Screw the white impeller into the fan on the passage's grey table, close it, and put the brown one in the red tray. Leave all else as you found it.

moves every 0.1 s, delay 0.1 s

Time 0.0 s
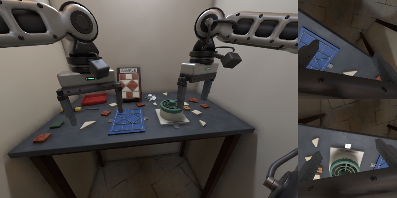C524 R538539326500600500413500450110e600500292 L465542310500600500413500450110e419500256 E470524

hold
R500499500 L500499500
R500495500e500495500 L500495500e500495500
R500490500e500490500 L500490500e500490500
R500485500e500485500 L500485500e500485500
R500482500e500482500 L500482500e500482500
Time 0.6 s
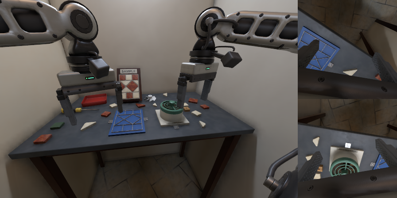C524 R538539326500600500413500450110e600500292 L465542310500600500413500450110e419500256 E470524

R500477500e499478500 L500477500e501479500
R500475500e499477499 L500475500e501477500
R500476500e499477500 L500476500e501477500
R500477500e500478500 L500477500e500478500
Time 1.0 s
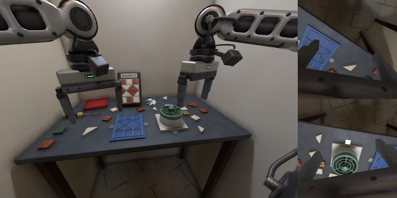C524 R538538326500600500413500450110e599499291 L465541310500600500413500450110e419499255 E470524

R500478500e500478500 L500478500e500479500
R500479500e500479500 L500479500e500479500
R500480500e500480500 L500480500e500479500
R500480500e500480500 L500479500e500479500
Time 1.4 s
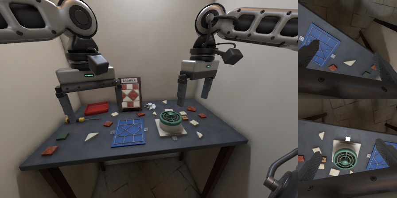C524 R538537326500600500413500450110e599499291 L464540310500600500413500450110e419499255 E470524

R500480500e500480500 L500480500e500480500
R500481500e500480500 L500481500e500480500
R500479500e500480500 L500480500e500480500
R500479500e500480500 L500479500e500480500
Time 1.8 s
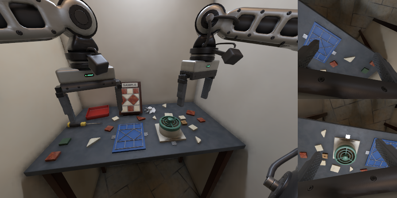C524 R538537326500600500413500450110e599499291 L465540310500600500413500450110e419499255 E470524

R500481500e500480500 L500480500e500480500
R500482500e501480500 L500482500e500480500
R500480500e500480500 L500481500e500480500
R500481500e500481500 L500481500e500481500
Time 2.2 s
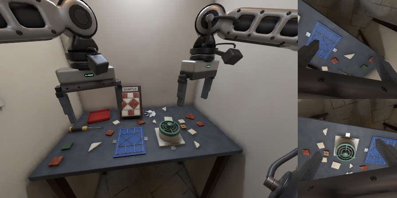C524 R538537326500600500413500450110e599499291 L465540310500600500413500450110e419499255 E470524

R500481500e500481500 L500480500e500481500
R500480500e500480500 L500480500e500480500
R500480500e500480500 L500481500e500480500
R500481500e500480500 L500481500e500481500
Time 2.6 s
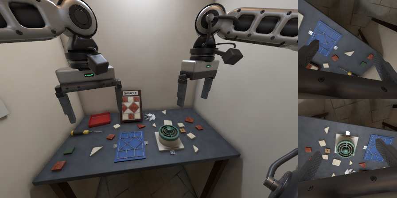C524 R538537326500600500413500450110e599499291 L465540310500600500413500450110e419499255 E470524

R500481500e500481500 L500481500e500481500
R500481500e500481500 L500481500e500481500
R500481500e500481500 L500481500e500481500
R500483500e501482501 L500482500e499481501
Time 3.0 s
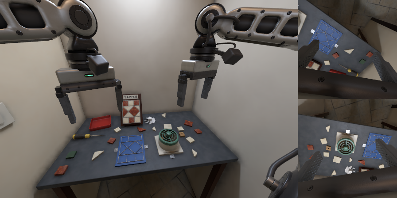C524 R538537326500600500413500450110e599499291 L465540310500600500413500450110e419499255 E470524

R500486500e502483501 L500486500e498482501
R500491500e501488501 L500491500e498487500
R500496500
hold
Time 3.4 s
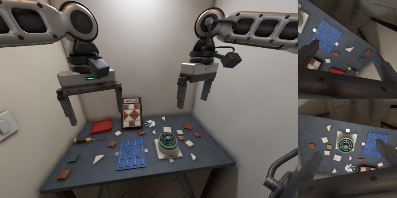C524 R538539326500600500413500450110e600500292 L465542310500600500413500450110e419500256 E470524

hold
hold
E501501
L500499500 E514510
E541529
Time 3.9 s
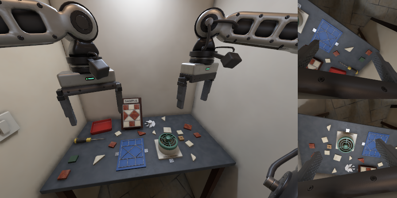C524 R538539326500600500413500450110e600500292 L465542310500600500413500450110e419500256 E470524

E573551
E595566
E598568
E579555
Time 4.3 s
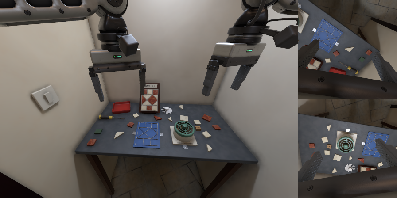C534 R561535315500600500404500473110e612496267 L486538317500600500404500473110e428496275 E484534

hold
hold
hold
hold
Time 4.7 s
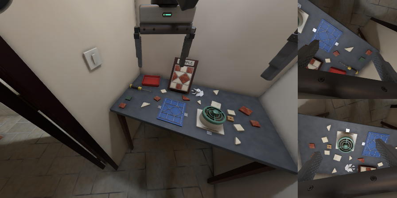C544 R582531297500600500400500499110e619492237 L510534319500600500400500499110e443491294 E499545

hold
hold
hold
R509513496496514505460 L511514515516507501460
R517527493493528510460 L522526531533514502460
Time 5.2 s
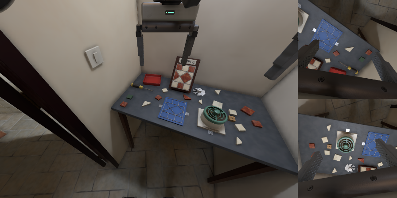C545 R583531297499600499400499502110e619491237 L511534320500600502400500501107e444491295 E500545

R517533494492533514460 L530526539539519501460
R510531496492532515470 L531518541538520499477e509497499
R500527500492529516500 L529511542536521498500e507499500
R493524504492526516500 L530506542534522497500e505504502
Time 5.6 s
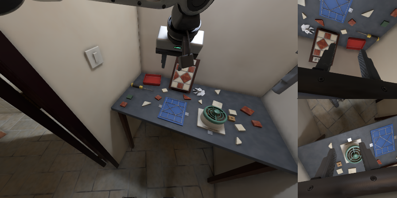C545 R588545294476597493414483548047e627508234 L522544336507584553404492525047e447491295 E500545

R487520509493523518500 L531504540532524496500e502510505
R480516513493521519500 L529503538530524496500
R475509517494519520500 L525503535528524497500
R473504520494517521500 L522505532527524499500
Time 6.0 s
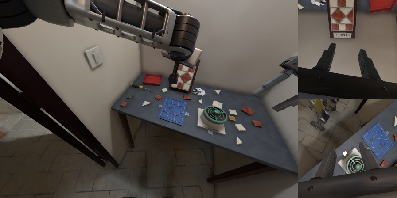C545 R581552299449586495441470575047e630526236 L535546353533553578416479550047e449494296 E500545

R472500523494516521500e499481500 L521507525525525501500
R473498525493515519500e496465506 L521507518523527502500
R472497528491514516500e492457516 L521507510520529505500
R471496530489513513500 L519507505518530508500
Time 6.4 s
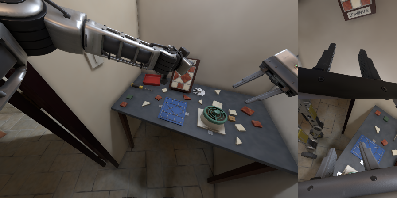C545 R570553308426567502471465589047e629521237 L544549363561527574438458567047e446506302 E500545

R470497532488511509500 L513507502517530511500
R470498533487510506500 L507507500515530513500
R469500533487510502500 L498505500512529516500
R469501534486510498500 L489502501510529519500
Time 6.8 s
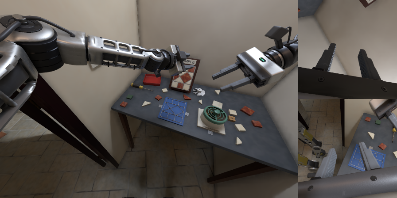C545 R558552322419559503490481598047e623505250 L549551363584526547479434572047e442517305 E500545

R471503534486511494500 L477496500508528521500
R472504534487512491500 L467493499506527522500
R472503532488513488500 L457492495505526524500
R472502530489514486500e461480530 L451493489505525525500
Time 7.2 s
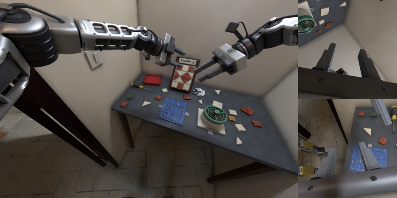C545 R546553336426567503506502600047e610494267 L538550363586549517529428563047e440513304 E500545

R472501527491515485500e463485525 L445493485504524526500
R473500524492515483500e472497523 L443494483504523526500
R477499520494514483500e485511521 L446494482503521525500
R480497518497514484500e494523522 L449494483502519523500
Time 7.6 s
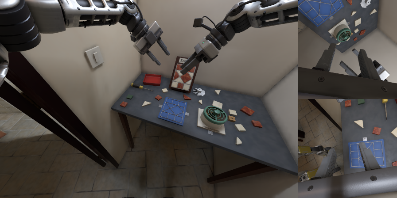C545 R534554347445583507528511595047e595489279 L515547358564577495572443540047e439504301 E500545

R484496516499514485500e497529522 L455494484502518521500
R488495513501513486500e498534522 L460495485501516518500
R493495510503511490500e499532518 L465495486501514516500
R498496506503507495500e500521510 L469495487501513514500
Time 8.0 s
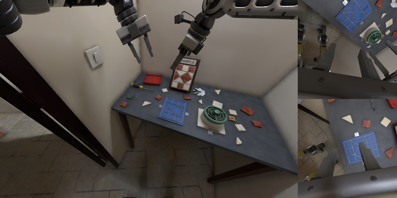C545 R528552353466593514547504588047e593500289 L496544351537592485592466519047e439497298 E500545

R500498502e500508504 L480496491501508509500
Re500502501 L492499496500503504500
R499500500500500500500
hold
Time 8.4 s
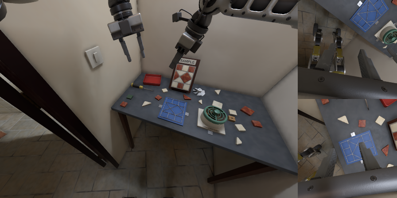C545 R528551354469593517551501586047e593506291 L488543349525595484597476509047e437494296 E500545

hold
hold
R497520481489510505500e507502497
R494537463478522510500e514504493
R500535457475529511500e516493486
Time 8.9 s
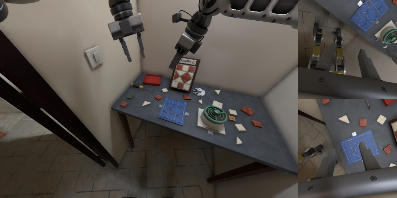C545 R527554351467594513555507583047e594506291 L489543349525595483597476509047e438494296 E500545

R508520460476531508500e516485481
R517503464478533505500
R523492467480534502500
R529480470484534499500
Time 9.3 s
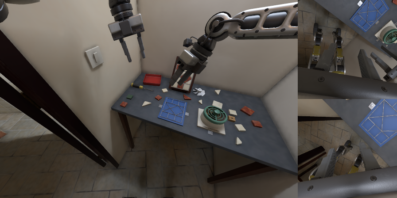C545 R530564334458591498582539543047e601502283 L489543349525595483597476509047e438494296 E500545

R532471472487533497500
R537461473491534496500e525488455
R541455473494534495500e526493449
R545454473498533496500e527502446
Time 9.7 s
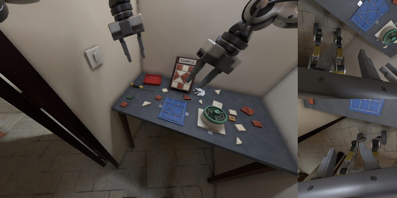C545 R543553322459591502591541490047e612496266 L489543349525595483597476509047e438494296 E500545

R548457473502531498500e528515446
R548466475505527502500e529534451
R544476477507521507500
R537488481508513512500
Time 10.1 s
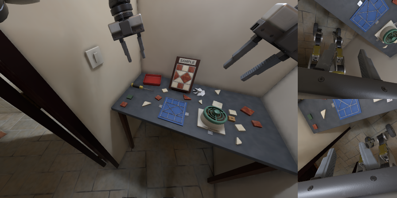C545 R562535311465591520578541452047e624504244 L489543349525595483597476509047e438494296 E500545

R529497485510505516500
R517506490513495519500
R505511495517487521500
R491513500524480524500
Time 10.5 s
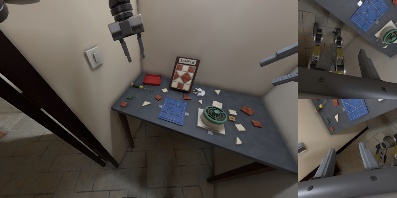C545 R574533304447577536561564454047e630536234 L489543349525595483597476509047e438494296 E500545

R478511504531475526500
R466507509536475527500
R456502512537477526500
R447497512533480521500
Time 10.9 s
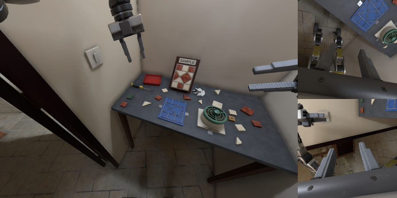C545 R565538305413533536538592505047e620569233 L489543349525595483597476509047e438494296 E500545

R441495511528483515500
R435495509521483507500e472518545
R431498507515484497500e478503554
R432503508509487484500e488483561
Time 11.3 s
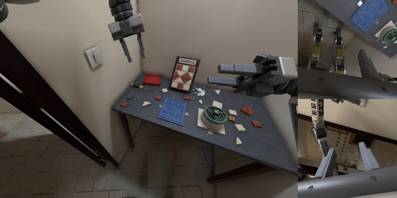C545 R541536310401499516507586550047e605584248 L489543349525595483597476509047e438494296 E500545

R437509512503492473500e491467566
R452512524499504464500e482461568
R469513536497516460500e470460565
R485508531497518470500e476469544
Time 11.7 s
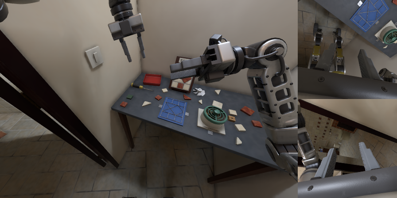C545 R514538315405532504529577558047e598573275 L489543349525595483597476509047e438494296 E500545

R497503516498511486500
hold
R503500502500501499500 L501500500
R501500501
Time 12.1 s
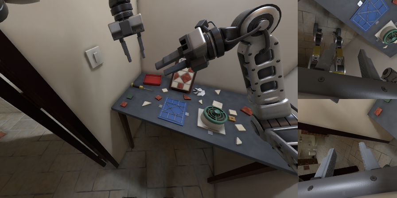C545 R510540323419556517556567549047e592565287 L489543349525595483597476509047e438494296 E500545

hold
B500500497
B502500488
B503500477
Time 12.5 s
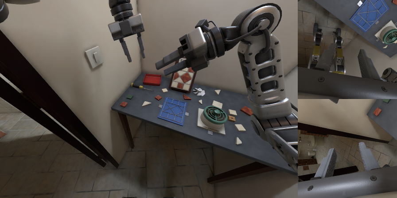C545 R510540323419557517557566549047e592565287 L489543349525595483597476509047e438494296 E500545

L501500501 B505500466
L502500500 B506500456
R501500500 B507500446
B508499438
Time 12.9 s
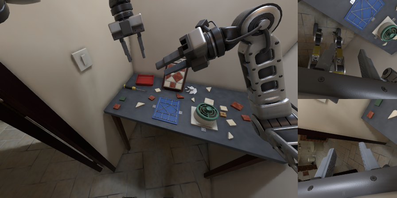C545 R510540323419557517557566549047e592565287 L489543349525595483597476509047e438494296 E500545

R502500500500501500500 B509499432
L501500501500501500500 B510499427
B510499423
B510499420
